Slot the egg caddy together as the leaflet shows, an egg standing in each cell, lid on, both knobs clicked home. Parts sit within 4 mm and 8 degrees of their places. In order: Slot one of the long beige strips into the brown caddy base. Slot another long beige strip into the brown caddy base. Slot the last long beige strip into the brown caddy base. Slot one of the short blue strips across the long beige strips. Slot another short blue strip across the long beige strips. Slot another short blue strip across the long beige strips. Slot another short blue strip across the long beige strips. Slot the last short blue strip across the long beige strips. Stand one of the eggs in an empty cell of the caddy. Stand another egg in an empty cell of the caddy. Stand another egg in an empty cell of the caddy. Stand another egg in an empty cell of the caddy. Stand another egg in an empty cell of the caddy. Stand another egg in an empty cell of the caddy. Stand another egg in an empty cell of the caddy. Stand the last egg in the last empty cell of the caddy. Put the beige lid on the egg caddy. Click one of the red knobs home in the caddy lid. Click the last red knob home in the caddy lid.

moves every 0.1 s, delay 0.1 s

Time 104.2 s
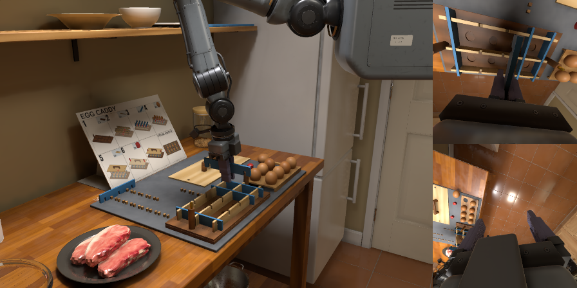C517 R634527605500600500600500494094e685417557 L508607510509599506554490583010e479467521

L496523489495499504500
L499525497
L500517501500500500500
hold
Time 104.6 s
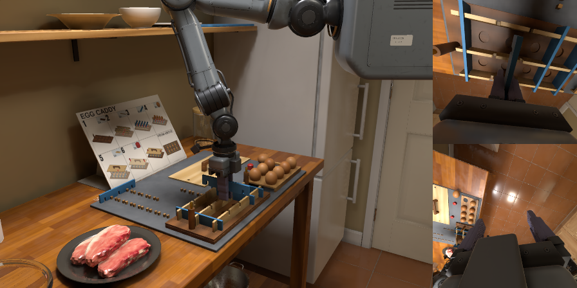C517 R634527605500600500600500494094e685417557 L507618504502600498554501584010e476480522

L500500500
hold
L500501500
L499508500
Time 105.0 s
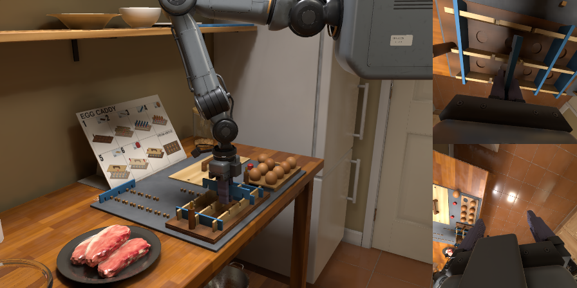C517 R634527605500600500600500494094e685417557 L507619504502600498554500584010e476481523

L500515499500501499500
L501516499
L500514500
L500510500
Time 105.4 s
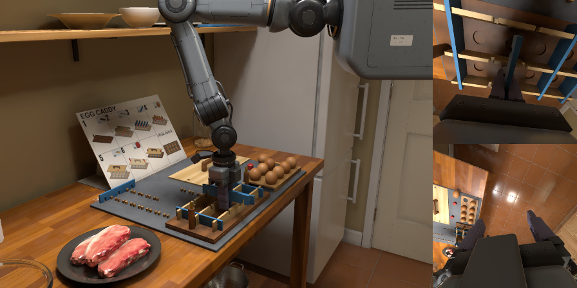C517 R634527605500600500600500494094e685417557 L507625504503600498555500584010e475486523

L500506500500500500510
L499502500500500500504
hold
hold
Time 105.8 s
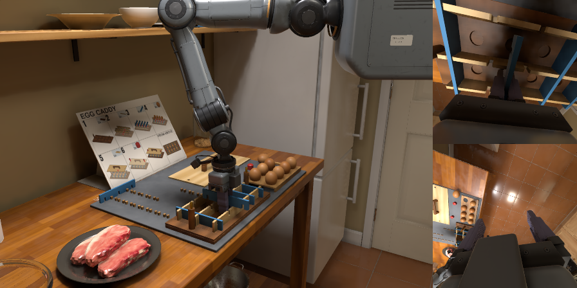C517 R634527605500600500600500494094e685417557 L507628504503600498555500584020e475490524

hold
hold
L500499500
L499492501501500502500
